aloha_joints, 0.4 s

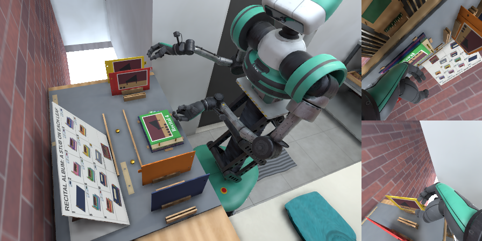R joints -19 13 24 132 -9 -56 101, 430 -450 172, 85 6 -52, 7 -100 1, 20, tips 15 29 125, 24 65 125, 6 64 125, -10 40 66, -22 39 60. L joints 30 14 -86 101 -56 -85 -90, 423 -44 142, 86 0 51, -51 -1 86, 26, tips 15 -27 124, 24 -67 126, 6 -67 125, -10 -41 66, -21 -39 60. Torso joints 322. Base. Camera 748 591 868, -32 -59 -74, -92 37 11
[0.526, 0.249, -1.495, 1.769, -0.969, -1.491, -1.576, 0.27, 0.015, -0.027, 0.124, 0.024, -0.067, 0.126, 0.006, -0.067, 0.125, -0.010, -0.041, 0.066, -0.021, -0.039, 0.060, -0.329, 0.221, 0.420, 2.309, -0.163, -0.977, 1.758, 0.21, 0.015, 0.029, 0.125, 0.024, 0.065, 0.125, 0.006, 0.064, 0.125, -0.010, 0.040, 0.066, -0.022, 0.039, 0.060, 0.322, 0.000, 0.000, 0.000]

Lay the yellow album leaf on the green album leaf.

[0.527, 0.243, -1.495, 1.762, -0.967, -1.489, -1.575, 0.26, 0.015, -0.026, 0.124, 0.024, -0.067, 0.126, 0.006, -0.067, 0.125, -0.010, -0.041, 0.066, -0.021, -0.039, 0.060, -0.349, 0.208, 0.413, 2.199, -0.293, -0.807, 1.947, 0.21, 0.015, 0.029, 0.125, 0.024, 0.065, 0.125, 0.006, 0.064, 0.125, -0.010, 0.040, 0.066, -0.021, 0.039, 0.059, 0.323, 0.000, 0.000, 0.000]
